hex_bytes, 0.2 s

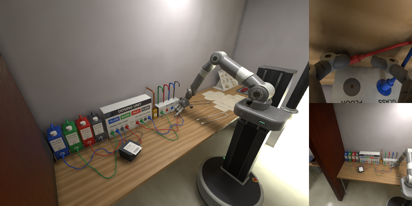R 269 827 1317, -32 92 21, -69 -7 -72, 37, tips 0 -32 157, 30 124 158, 0 29 160, -30 125 157. Base. Camera 841, -1 48 88, 100 1 0

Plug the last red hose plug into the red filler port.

8237F9827800800800C06800800800800800800800800800800800800800800800
